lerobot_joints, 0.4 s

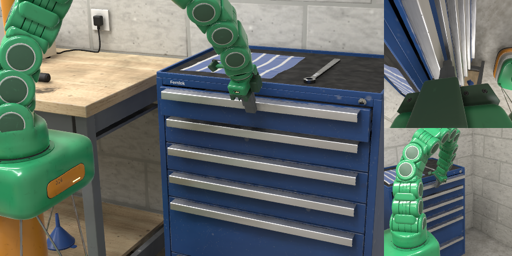R joints -41 9 17 27 -3 9 24, 523 419 63, 0 49 -87, -1 -87 -49, 0. Camera 1171 -1142 587, -45 83 -32, 89 46 -3
{"j1.pos": -41.2, "j2.pos": 9.5, "j3.pos": 16.7, "j4.pos": 26.8, "j5.pos": -3.5, "j6.pos": 9.4, "j7.pos": 24.1, "grip.pos": 0}

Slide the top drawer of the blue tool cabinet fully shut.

{"j1.pos": -44.1, "j2.pos": 10.0, "j3.pos": 16.5, "j4.pos": 26.0, "j5.pos": -2.0, "j6.pos": 9.5, "j7.pos": 25.1, "grip.pos": 1}
